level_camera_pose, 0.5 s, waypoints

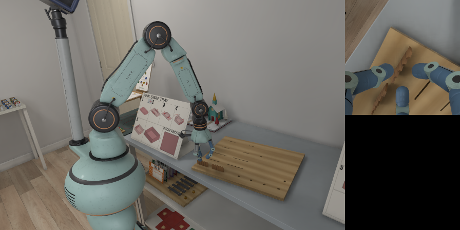R 77 635 1008, 0 100 0, 61 0 79, 27, tips 0 -21 147, 19 11 146, -19 11 146. Base. Camera 701, -4 38 93, 99 10 0
R519659502500600500561500579027t500500500i500500500m500500500 B500500500

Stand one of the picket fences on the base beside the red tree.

R519665502500600500561500579028
